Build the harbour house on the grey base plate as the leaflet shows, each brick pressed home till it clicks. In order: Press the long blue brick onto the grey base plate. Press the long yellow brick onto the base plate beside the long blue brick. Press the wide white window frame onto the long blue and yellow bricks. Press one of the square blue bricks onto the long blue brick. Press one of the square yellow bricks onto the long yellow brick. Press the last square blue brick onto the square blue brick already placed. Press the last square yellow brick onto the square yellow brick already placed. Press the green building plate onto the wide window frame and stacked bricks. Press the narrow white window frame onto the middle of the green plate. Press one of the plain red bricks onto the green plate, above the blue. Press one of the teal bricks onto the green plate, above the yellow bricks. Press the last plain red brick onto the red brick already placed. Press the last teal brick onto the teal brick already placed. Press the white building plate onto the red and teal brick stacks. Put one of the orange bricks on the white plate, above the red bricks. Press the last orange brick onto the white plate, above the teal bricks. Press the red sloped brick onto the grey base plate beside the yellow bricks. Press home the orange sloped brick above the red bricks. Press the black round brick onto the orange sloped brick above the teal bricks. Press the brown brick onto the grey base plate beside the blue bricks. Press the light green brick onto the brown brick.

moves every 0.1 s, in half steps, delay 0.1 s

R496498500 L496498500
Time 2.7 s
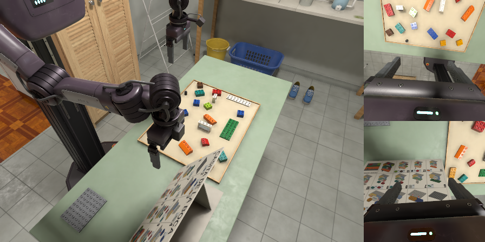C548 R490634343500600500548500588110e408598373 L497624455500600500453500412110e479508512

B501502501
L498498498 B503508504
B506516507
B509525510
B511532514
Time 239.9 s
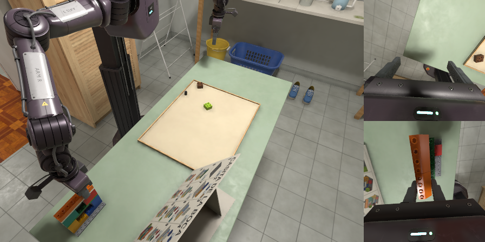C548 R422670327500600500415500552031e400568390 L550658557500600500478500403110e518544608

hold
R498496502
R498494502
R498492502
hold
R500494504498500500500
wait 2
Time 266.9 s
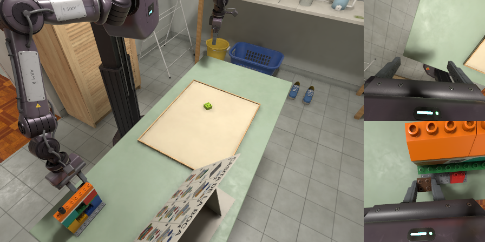C548 R413690338529594483448501415031e396560395 L550658557500600500478500403110e518545608

R502510496
hold
hold
hold
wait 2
R500498502
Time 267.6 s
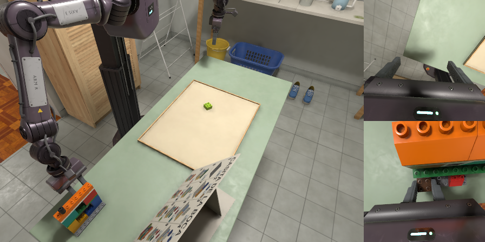C548 R414692337529594482448500415031e397563393 L550658557500600500478500403110e518545608

R500498504
hold
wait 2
R500504502500502500500
R502510500
R502508500
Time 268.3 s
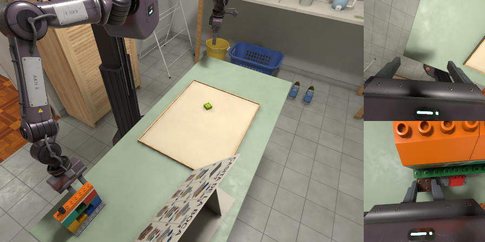C548 R414693337529594482447500415031e398564392 L550658557500600500478500403110e518545608

R498504502
R498502502
R498502502
R498506502
R498512502
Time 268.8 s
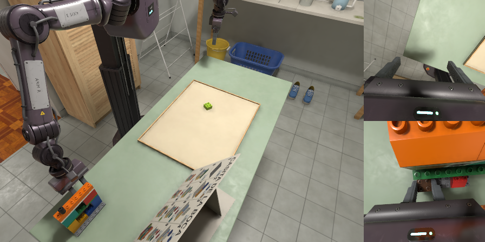C548 R414695337529594482447500415031e398565392 L550658557500600500478500403110e518545608

R500514502
R500518502
R500516502
R500514502
R500508502
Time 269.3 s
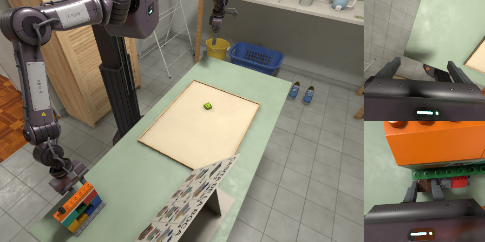C548 R414696337529594481447500415031e399566391 L550658558500600500478500403110e518545608

R500502502
R500500502
hold
hold
R500500502500500500523
hold
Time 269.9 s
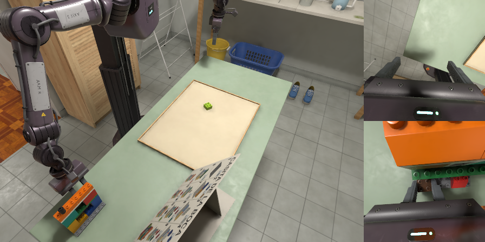C548 R414696337529594482447500415031e399566391 L550658557500600500478500403110e518545608

hold
hold
R498498502
hold
R496494504
